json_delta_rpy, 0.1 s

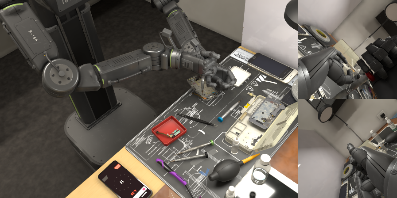R 548 159 168, 40 92 0, 92 -40 3, 0, tips 46 84 65, 19 39 47, 4 38 45, -11 35 39, -24 36 54. L 590 111 86, 57 -82 0, -82 -57 0, 11, tips 15 -22 90, 15 -56 92, 5 -36 62, -8 -33 56, -18 -33 50. Base. Camera 937 -415 763, -53 39 -75, 69 72 -11

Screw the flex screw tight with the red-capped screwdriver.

{"right": {"position": {"x": -0.1, "y": 0.0, "z": -1.1}}}
